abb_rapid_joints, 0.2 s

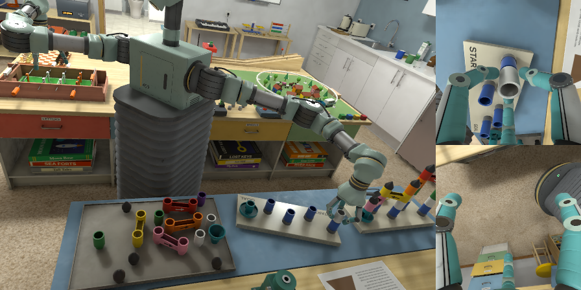R joints 96 25 74 115 36 124 -95, 164 -587 249, 0 0 -100, 0 100 0, 142, tips 0 -82 147, 71 41 147, -71 41 147. L joints 100 116 -103 59 -123 101 -23, 37 806 99, 0 0 -100, 42 91 0, 34, tips 0 27 146, 22 -12 145, -21 -12 144. Torso joints 329. Base. Camera 905 669 777, -76 -33 -55, -50 85 17
T_ROB_R: MoveAbsJ [95.7,24.5,74.4,115.4,36.4,123.7,-94.6], vmax, fine, tool0;
T_ROB_R: g_MoveTo 142.1;
T_ROB_R: Set_thumb [0.0,-81.8,146.7];
T_ROB_R: Set_index [70.7,40.8,146.7];
T_ROB_R: Set_middle [-70.7,40.8,146.7];
T_ROB_L: MoveAbsJ [99.6,116.1,-102.7,59.0,-123.0,101.5,-22.6], vmax, fine, tool0;
T_ROB_L: g_MoveTo 34.3;
T_ROB_L: Set_thumb [0.0,26.6,145.6];
T_ROB_L: Set_index [21.6,-11.7,144.8];
T_ROB_L: Set_middle [-21.3,-11.8,144.4];
Set_torso [329.3];
Set_base [0.0,0.0,0.0];

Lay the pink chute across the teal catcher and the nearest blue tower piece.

T_ROB_L: MoveAbsJ [94.0,116.3,-96.2,60.3,-123.4,104.9,-23.6], vmax, fine, tool0;
T_ROB_L: g_MoveTo 40.0;
T_ROB_L: Set_thumb [0.0,29.0,146.1];
T_ROB_L: Set_index [25.1,-13.7,146.3];
T_ROB_L: Set_middle [-24.2,-13.8,145.9];
Set_base [-0.1,0.1,0.0];
